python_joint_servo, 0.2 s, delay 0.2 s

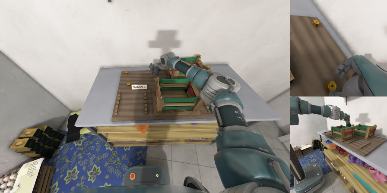R joints 80 24 -85 54 78 -48 5, 752 -111 858, 0 0 -100, 90 43 0, 37, tips 15 21 124, 24 72 125, 7 73 125, -10 41 66, -22 39 60. Torso joints 644. Base. Camera 132 -28 1362, 63 0 -78, -2 -100 -2
arm.servo_j([1.389, 0.426, -1.488, 0.936, 1.361, -0.841, 0.094])
arm.gripper.move(0.037)
arm.move_thumb(0.015, 0.021, 0.124)
arm.move_index(0.024, 0.072, 0.125)
arm.move_middle(0.007, 0.073, 0.125)
arm.move_ring(-0.010, 0.041, 0.066)
arm.move_little(-0.022, 0.039, 0.060)
torso.move(0.644)
base.move(0.000, 0.000, 0.000)

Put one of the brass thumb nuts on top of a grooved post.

arm.servo_j([1.389, 0.431, -1.488, 0.940, 1.360, -0.842, 0.095])
arm.move_thumb(0.016, 0.021, 0.124)
arm.move_ring(-0.010, 0.040, 0.066)
